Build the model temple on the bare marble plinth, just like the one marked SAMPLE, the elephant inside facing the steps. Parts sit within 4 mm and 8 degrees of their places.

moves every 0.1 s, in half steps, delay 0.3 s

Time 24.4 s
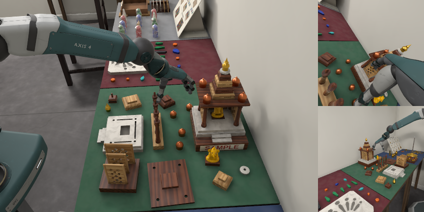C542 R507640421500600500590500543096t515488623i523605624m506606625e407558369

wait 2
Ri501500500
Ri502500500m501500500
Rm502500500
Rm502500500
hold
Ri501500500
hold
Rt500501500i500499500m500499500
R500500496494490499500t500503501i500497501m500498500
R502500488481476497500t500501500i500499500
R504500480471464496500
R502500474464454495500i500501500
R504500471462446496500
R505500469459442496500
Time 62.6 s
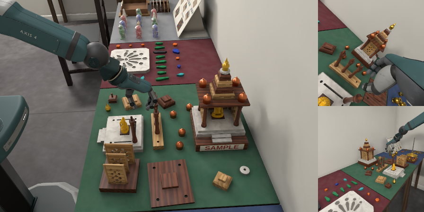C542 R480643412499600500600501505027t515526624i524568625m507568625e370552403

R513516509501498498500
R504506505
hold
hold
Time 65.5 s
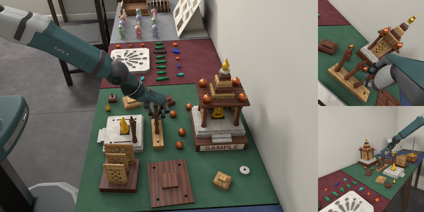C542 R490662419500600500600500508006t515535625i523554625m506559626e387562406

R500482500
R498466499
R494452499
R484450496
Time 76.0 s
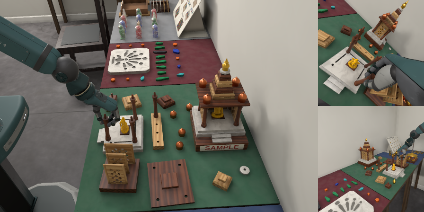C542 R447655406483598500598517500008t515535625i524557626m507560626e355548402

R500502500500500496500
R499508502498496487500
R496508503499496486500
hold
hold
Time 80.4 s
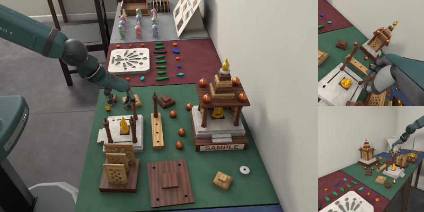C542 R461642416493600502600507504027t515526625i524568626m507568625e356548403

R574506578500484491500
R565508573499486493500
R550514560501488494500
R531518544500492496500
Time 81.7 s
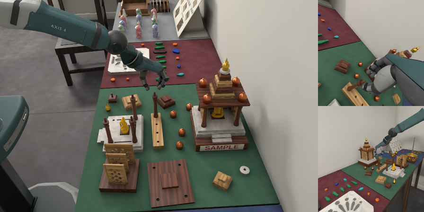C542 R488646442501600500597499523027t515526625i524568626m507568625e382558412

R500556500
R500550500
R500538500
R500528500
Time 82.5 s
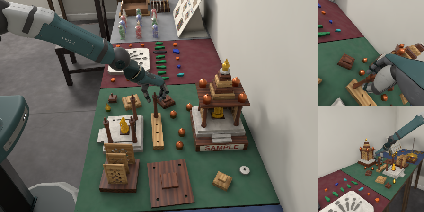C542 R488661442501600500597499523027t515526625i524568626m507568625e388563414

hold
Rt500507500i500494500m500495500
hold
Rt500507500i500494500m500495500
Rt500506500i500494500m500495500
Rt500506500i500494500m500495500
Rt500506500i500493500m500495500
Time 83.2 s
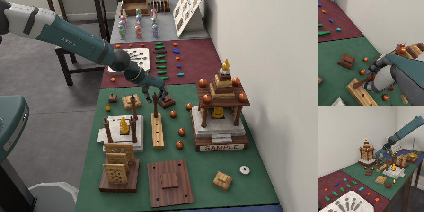C542 R489662442501600500597499523019t515530625i524563626m507564625e388563414

Rt500501499i500493499m500500499
Rt500505498i500498499m499498499
Rt501508498i499499499m499497499
Rt501508498
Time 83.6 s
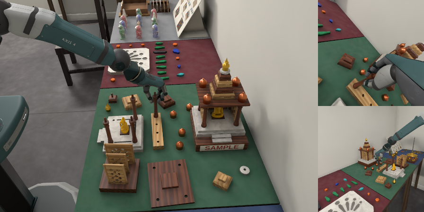C542 R489662442501600500597499523008t515535625i524557626m507560626e388563414

Rt501506498i499498499
hold
hold
hold
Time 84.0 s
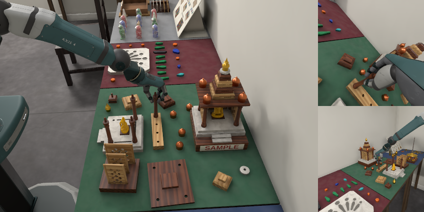C542 R489662442501600500597499523006t515537625i524556626m506561626e388563414

hold
R500482500
R497464501
R487456507500498500500t499505499
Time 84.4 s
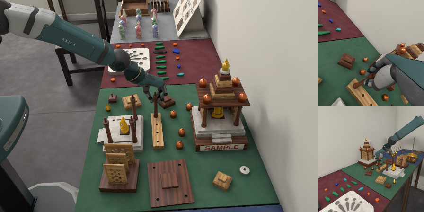C542 R489662442501600500597499523006t515536624i524556625m506560626e388563414

R474460515500496500500
R448468529500492500500
R426476538500488500500
R407484534499488502500
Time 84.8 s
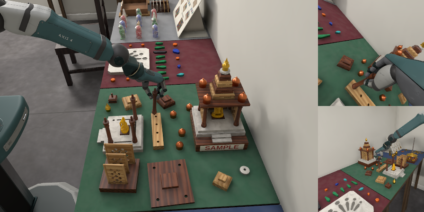C542 R488656443501600500597499524007t515536624i524556625m506560626e385561413

R398492521499490502500
R398498496
R402502471
R413508451501506503500
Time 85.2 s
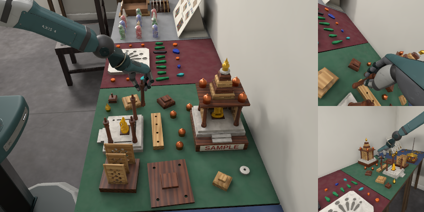C542 R473651449501600500595499531007t515536625i524556625m506560626e374554413

R426512443501508503500
R448516450499508502500
R465520463499506502500
R485514481
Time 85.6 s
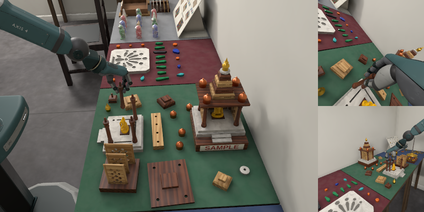C542 R453651444501600500595499532007t515536625i524556625m506560626e358548408

hold
R499500497
hold
hold
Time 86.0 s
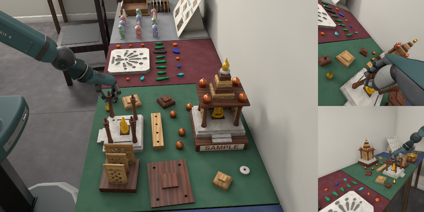C542 R445654436501600500596499527007t515536625i524556625m506560626e352547406

R501500498
hold
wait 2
R500494500
R500488500
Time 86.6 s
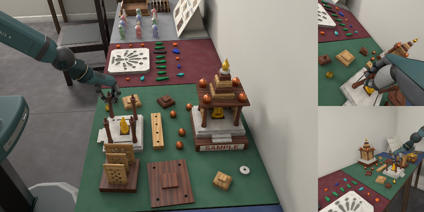C542 R445654436500600500596500527007t515536625i524556625m506560626e352547406

hold
hold
hold
hold
hold
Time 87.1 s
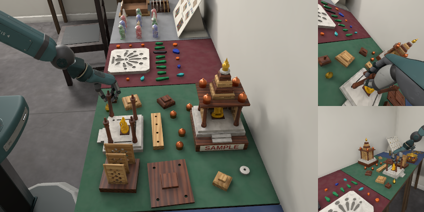C542 R445653436500600500596500527007t515536625i524556625m506560626e351547405

R504510500
R507520499500502500500
R504524500
R500522500501500498500
R494520503497494494500
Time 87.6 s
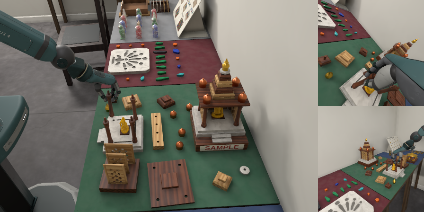C542 R445653436500600500596500527007t515536625i524556625m506560626e351547405

R490518506494488490500
R491510504496490491500
hold
R500500500
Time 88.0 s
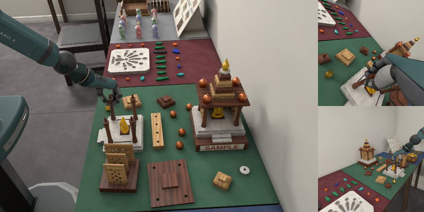C542 R446658436502600499596498528007t515536625i524556625m506560626e355548406

hold
hold
hold
Rt500503499i500499500m500498499
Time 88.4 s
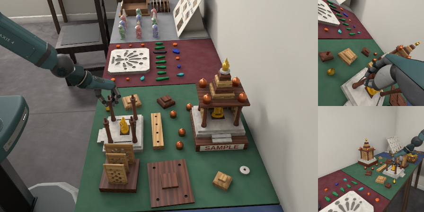C542 R445660436506600498594495533007t515536625i524556625m506560626e354548407

Rt500501500i500499500m500499500
Rt500498500i500502500m500502500
Rt500496500i500504500m500504500
Rt500489499i500511500m500511499
Ri500511499m500509499
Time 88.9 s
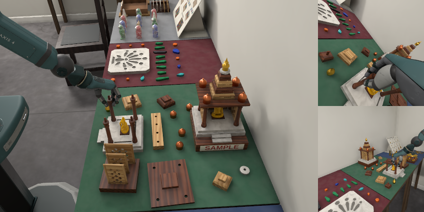C542 R445660436506600498594495533008t515536625i524556626m506561626e355548407

Rt500494500i500508500m500503500
Ri500503500
Rm500498500
hold
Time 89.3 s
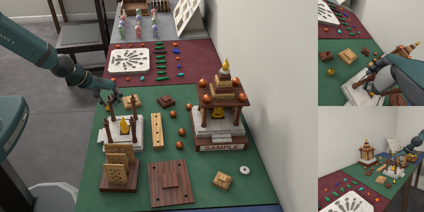C542 R445660436506600498594495533027t515526624i524566625m506570625e355548407

hold
R500484500
R500464500
R500446500
R500440500
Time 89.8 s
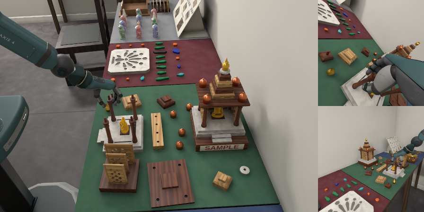C542 R445660436506600498594495533028t515525625i524568625m506568625e355548407

R500448500
R500460500
R500480500
hold
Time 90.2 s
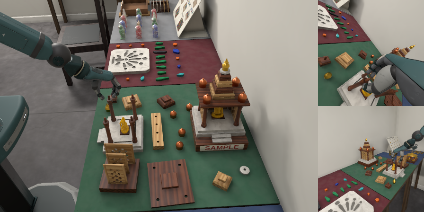C542 R445649436506600498594495533028t515525625i524568625m506568625e348547405

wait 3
Rt501499500i500502501m500499500
Rt500491501i499511502m500491494
Rt500478502i497524502m499478477
Rt500471500i494527499m500478462
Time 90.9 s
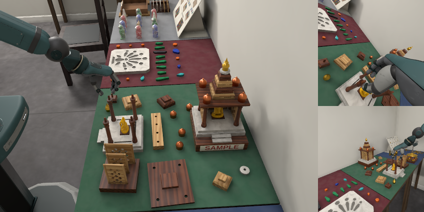C542 R445645436506600498594495533028t515525625i524568625m506568625e344546404

Rt501472497i494524496m500488461
Ri494515496m501497473
hold
Rm500499495
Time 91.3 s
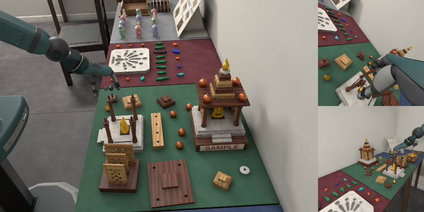C542 R445645436506600498594495533053t515501626i520594627m505545594e344546404

hold
Rm500500499
R505494491500504500500t500504501i500495501
R514486473501510503500
R522482455507522508500t499508501i500491501
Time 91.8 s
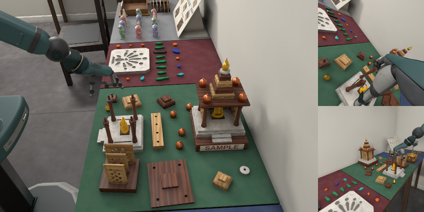C542 R445645436506600498594495533071t516488623i515606624m506544575e344546404

R528488443513538518500i500492501
R532492431517550523500t500505500i500493501
R533496420520558526500t500504500i500494500
R531496412520562526500t500504500i500496499
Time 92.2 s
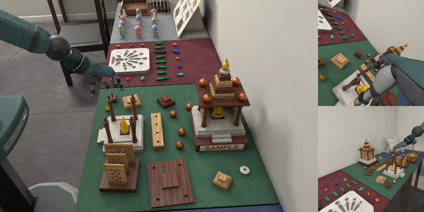C542 R447643432503600500597497525063t516493624i515599625m506544574e345546403

R528498409520564526500t500504500i500496497
R523500406519564524500t500504499i500495492
R519502404519564524500t500504497i500495492
R515502404517566523500t500505494i500496492
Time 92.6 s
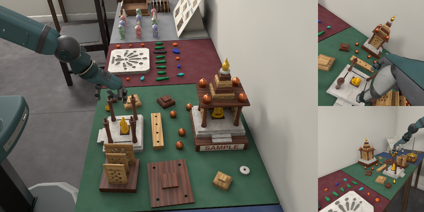C542 R453641418488598516598515486052t515500625i515590625m506544574e352547403

R511504402517566523500t500505493i500496492
R507506402516566522500t499504494i500496493
R502510402516566522500t500505491i501496494
R500514402513566523500t500505492i501496497
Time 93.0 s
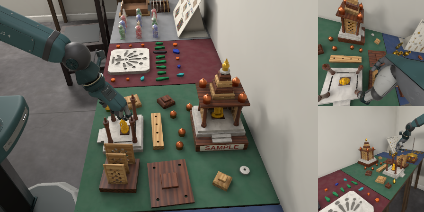C542 R458641400483592536577535447043t515506622i515583616m506544574e361549400

R496518405513566523500t501504493i501496498
R493526415511562522500t500504495i500496499
R491532427509556518500t500504497i500495500
R492538443506542514500t501505498i501495500
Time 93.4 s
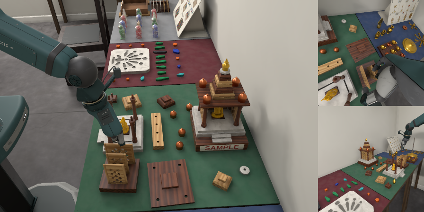C542 R459643381491584553538552424033t515513611i516578608m506544574e369552394

R494542465502524508500t501505499i501495500
R498534483501510503500t501505500i501495500
R498516495i500495500
Rt500502500i500495500
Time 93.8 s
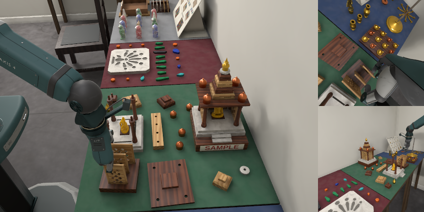C542 R458649366502580560498560420025t516518607i517572608m506544574e377556387

R500500500t500503500i500495500
Rt501504500i501495500
Rt501504500i501495500
Rt501504500i501495500
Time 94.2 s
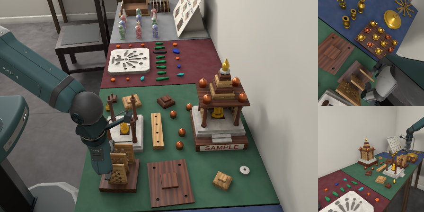C542 R458653364504580560494560420017t517523607i517566608m506544574e378558386

R499500502t500504500i500495500
Rt500504500i500496500
Rt500504500
Rt500504500
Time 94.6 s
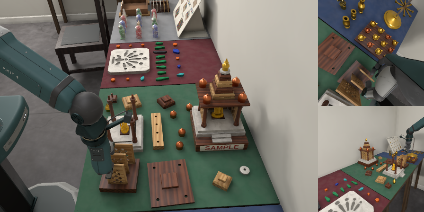C542 R458653364504580560494560420010t517527607i518560608m506544574e378558386

Rt500504500
Rt500504500
Rt500504500
Rt500501499i500498499
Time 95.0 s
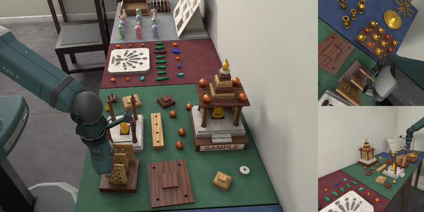C542 R458653364504580560494560420003t517532607i518557608m506544574e378558386

Rt500502500i500499500
Rt501502498i501497498
Rt500502500i500500501
Rt500501500i500501500
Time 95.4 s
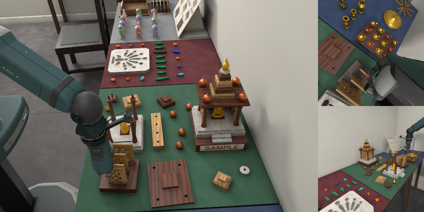C542 R458653364504580560494560420000t518537606i519556607m506544574e378558386

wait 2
Rt501503507
hold
Rt500501507
Rt499494507
Rt498493507
Rt499493505
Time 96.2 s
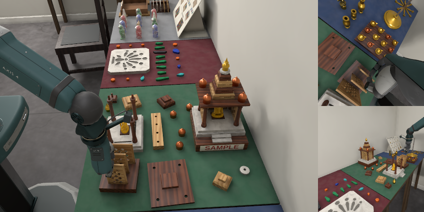C542 R458653364504580560494560420000t518540612i519556607m506544574e378558386

Rt499496504
Rt499497503
Rt499497502
hold
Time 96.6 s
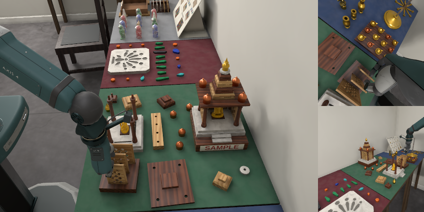C542 R458653364504580560494560420002t517532620i519556607m506544574e378558386

Rt500498501
hold
Rt501500500
R499506497
R498514495500502500500
R498524495t501500500
R498534499
R500538500
